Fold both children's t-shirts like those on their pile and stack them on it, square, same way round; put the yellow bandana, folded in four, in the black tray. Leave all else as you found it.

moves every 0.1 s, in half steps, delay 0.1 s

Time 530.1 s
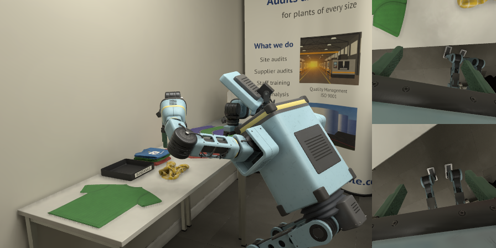C511 R560621688500600500573500568110e607578748 L482596623500600500572500569110e491577556

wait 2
B500502501
B501505501
B501508502
B501510503
B502512504
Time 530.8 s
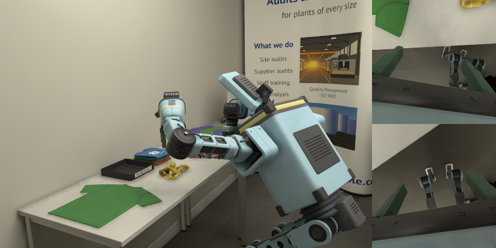C511 R557621686500600500573500569110e604578746 L480596620500600500572500569110e489577554

B502515504
B502517504
B502519505
B503521506
B503524507
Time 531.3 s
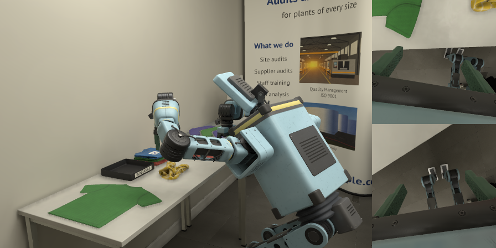C511 R548621679500600500572500570110e594578740 L472596612500600500571500571110e483577546

B503526507
B504527508
B504529508
B504531508
B504532509
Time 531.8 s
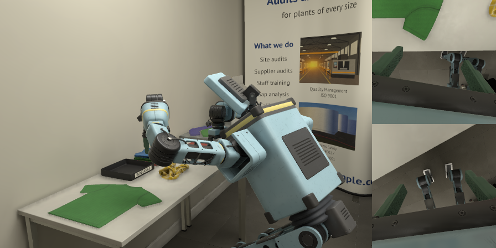C511 R534621668500600500569500572110e579578730 L460596599500600500569500573110e473577532

B504533510
B504535510
B504536510
B505537510
B505539511
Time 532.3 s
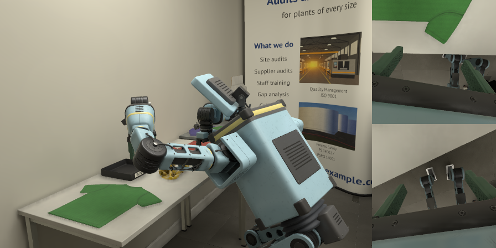C511 R517621653500600500567500575110e559578716 L446596581500600500566500575110e461577515

B505539511
B505539511
B505540511
B505541511
B505541511
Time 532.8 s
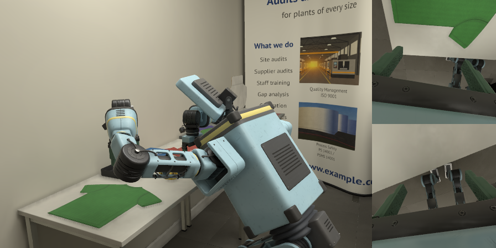C511 R499621635500600500564500577110e538578701 L430596561500600500563500578110e448577495

B505540511
B505540512
B505540512
B505541511
B505540511
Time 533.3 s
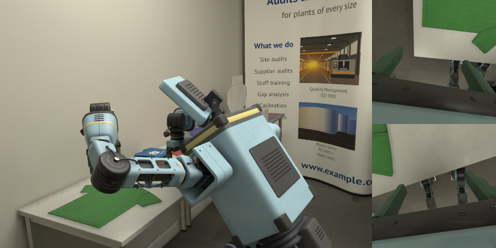C511 R481621617500600500560500580110e517578684 L416596539500600500559500581110e436577475

B505539511
B504538510
B504537510
B504535510
B505534510
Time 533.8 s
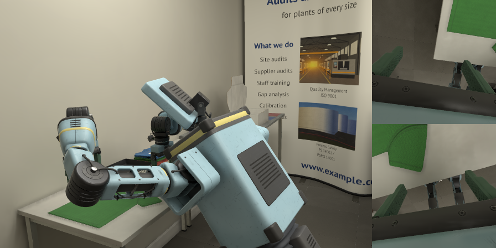C511 R465621598500600500557500582110e499578667 L403596518500600500556500583110e426577455

B505533509
B504532509
B503530508
B503529508
B504527508
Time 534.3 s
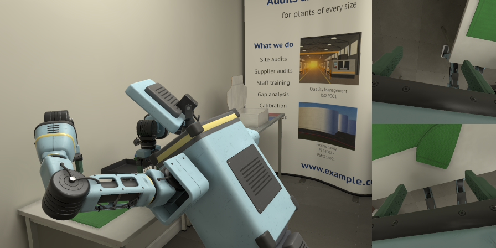C511 R452621583500600500554500584110e484578653 L393596501500600500553500585110e418577439

B504524507
B503522506
B502520505
B502518505
B502516505
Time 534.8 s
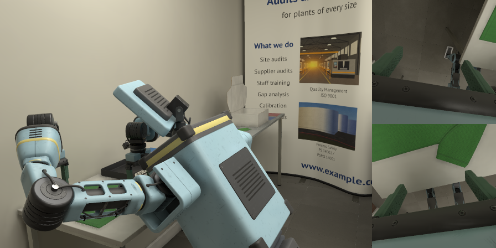C511 R444621572500600500552500585110e474578643 L386596489500600500551500586110e413577427

B502514504
B502512503
B501509502
B501506502
B500504501
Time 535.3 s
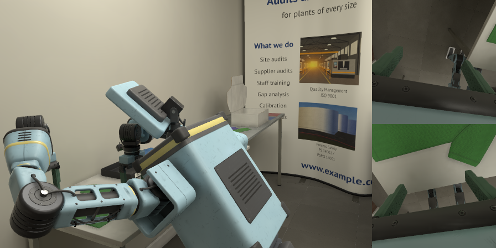C511 R439621567500600500551500586110e469578638 L383596483500600500550500586110e410577421

hold
hold
hold
hold
hold
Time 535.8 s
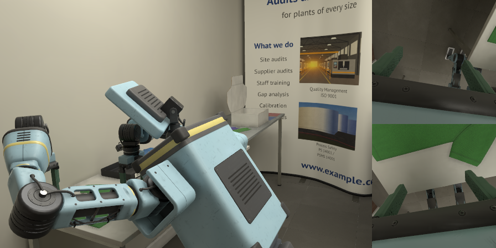C511 R439621566500600500551500586110e468578637 L383596483500600500550500586110e410577421

hold
R500496500 L500496500
R500486500e498502498 L500486500e502484500
R500470500e497496496 L502470500e506468497
R500456500500500502500e499482494 L502456500e506456499
R502450500e499476492 L502450500500500502500e502456502
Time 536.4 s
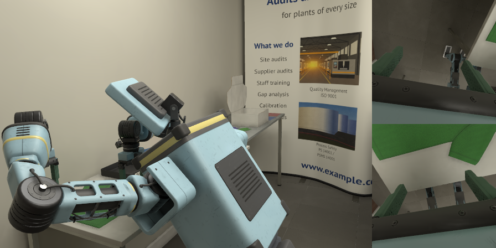C511 R439615567499600500551501586110e468576636 L383590482500600500550500586110e411571421

R502448500e501472492 L500448500e500456502
R500452500e501466494 L498452500e502454502
R498458500e503468493 L498458500e502456502
R498460500e503468495 L500460500e502458500
R500456500e503466493 L500456500e502456502
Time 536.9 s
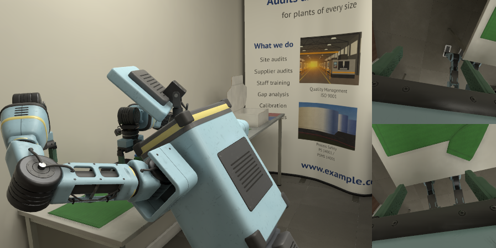C511 R439602566499600500551500586110e469567635 L383577482499600500550500586110e411559421

R500458500e503468495 L500458500e502458502
R500462500e503470495 L500462500e502460502
R500464500e503472493 L500464500e502462502
R500468500e501478494 L500468502e502466500
R500480500e501486496 L498480502500500498500e502468498
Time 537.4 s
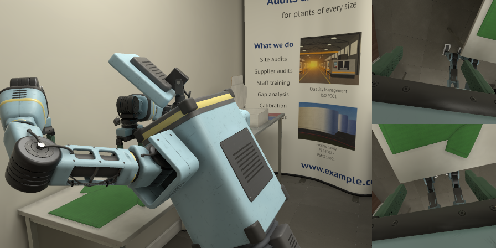C511 R439592566499600500551500586110e470560634 L383567482500600500550500586110e412548422

Re502500500 L498494500
R500502500500500498500
hold
hold
hold
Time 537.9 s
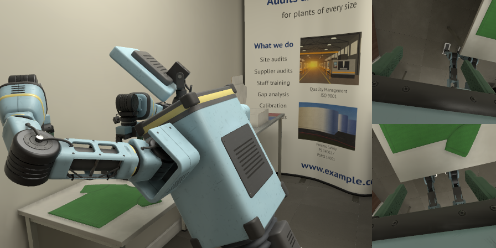C511 R439591566500600500551500586110e470560633 L383566482500600500550500586110e412546421

hold
L501500504
L502502510502498498500
L505506517506498497500
L506508525509496494500
L509510533511494492500
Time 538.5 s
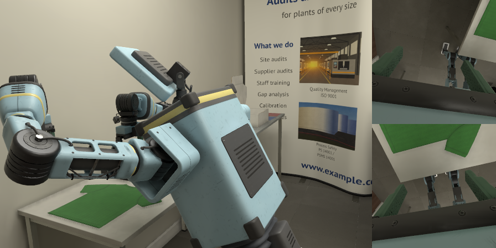C511 R439591566500600500551500586110e470560633 L383567485502600503549497587110e411546422

L513510540513492490500
L518512548514490488500
L521514555516488485500
L526516563517486483500
L531514568519484479500
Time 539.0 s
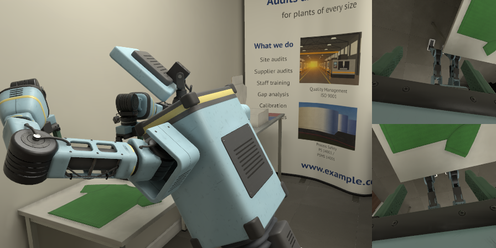C511 R439591566500600500551500586110e470560633 L388570498512598516540481590110e409547425

L536512573520482472500
L539510579521478468500
L544506582521474464500
L548502585520472458500
L549498589519468452500
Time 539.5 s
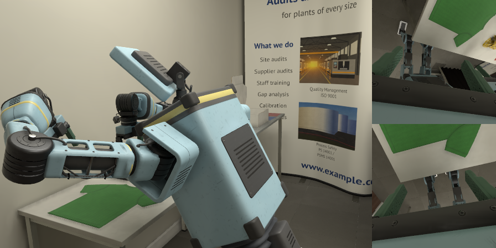C511 R439591566500600500551500586110e470560633 L398573519533587537512457589110e404549430

L549492589516466447500
L549486589512462439500e484508525
L545482588509460434500
L537478589505458428500
L529476589500458423500
